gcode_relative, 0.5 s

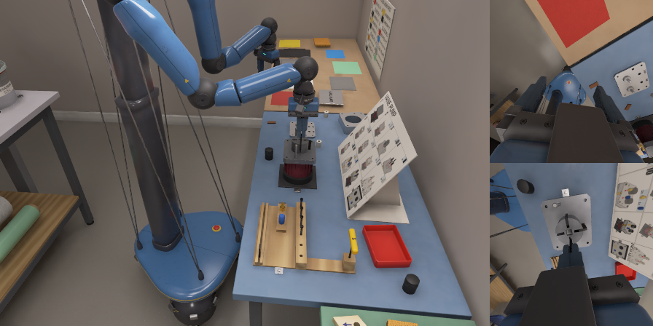R 527 8 1028, 1 0 -100, 96 28 1, 4. L 239 516 1002, 0 0 -100, 88 -47 0, 94. Base. Camera 742 -1010 1650, -31 75 -59, 93 37 -3

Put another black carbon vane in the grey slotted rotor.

T1 G91 G1 X0.1 Y0.0 Z-14.3 A0.0 B0.0 C0.0 S6.1
